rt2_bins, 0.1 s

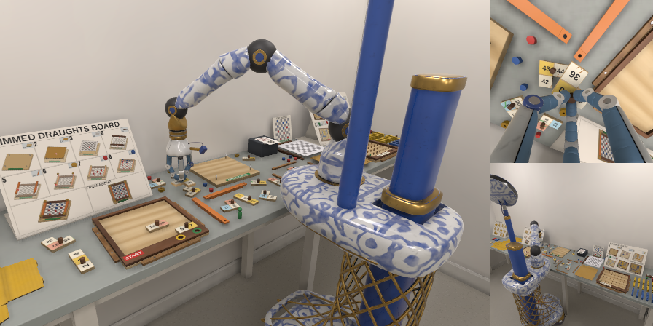R 484 347 82, -1 -2 -100, -10 99 -1, 6, tips 0 -11 145, 10 6 146, -9 5 145. Base. Camera -431 859 542, 69 -62 -36, -66 -75 3

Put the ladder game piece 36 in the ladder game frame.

0 125 149 126 128 128 126 255 128 128 128 128 128 128 128 128 128 128 128 128
